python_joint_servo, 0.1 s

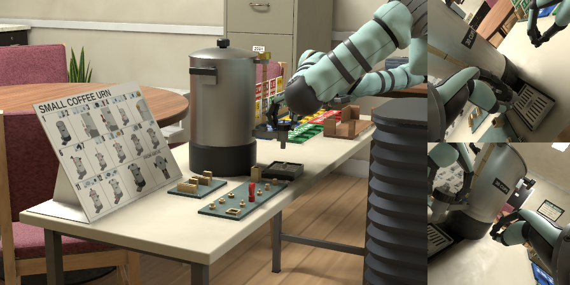R joints 23 45 -53 114 -4 -45 92, 452 -93 132, 38 38 -84, 86 18 47, 0, tips 12 40 103, 21 40 101, 2 41 102. L joints 45 30 -60 112 50 -107 103, 430 43 145, 0 2 -100, -99 12 0, 41, tips 13 -13 105, 21 -66 106, 6 -67 106. Torso joints 310. Base. Camera -286 1744 548, 47 -85 -24, -88 -48 0
right.servo_j([0.396, 0.783, -0.930, 1.996, -0.063, -0.779, 1.602])
right.gripper.move(0.000)
right.move_thumb(0.012, 0.040, 0.103)
right.move_index(0.021, 0.040, 0.101)
right.move_middle(0.002, 0.041, 0.102)
left.servo_j([0.791, 0.524, -1.053, 1.962, 0.879, -1.862, 1.791])
left.gripper.move(0.041)
left.move_thumb(0.013, -0.013, 0.105)
left.move_index(0.021, -0.066, 0.106)
left.move_middle(0.006, -0.067, 0.106)
torso.move(0.310)
base.move(0.000, 0.000, 0.000)

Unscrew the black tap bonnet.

right.servo_j([0.396, 0.783, -0.930, 1.997, -0.063, -0.781, 1.602])
right.move_thumb(0.011, 0.036, 0.104)
right.move_index(0.021, 0.039, 0.101)
right.move_middle(0.001, 0.042, 0.103)
left.servo_j([0.861, 0.691, -1.103, 1.965, 0.947, -1.360, 1.193])
left.gripper.move(0.042)
left.move_thumb(0.013, -0.012, 0.105)
left.move_index(0.021, -0.067, 0.106)
